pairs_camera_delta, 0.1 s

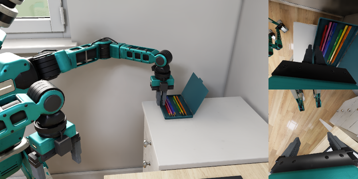R -188 201 611, 0 88 47, 63 -36 69, 94. L 120 56 1097, 0 88 47, 99 -5 10, 13. Camera 598, 0 -88 -47

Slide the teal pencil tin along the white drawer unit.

L: position x=+0 y=+9 z=+5 rotation rx=+0.1 ry=+0.0 rz=+0.1
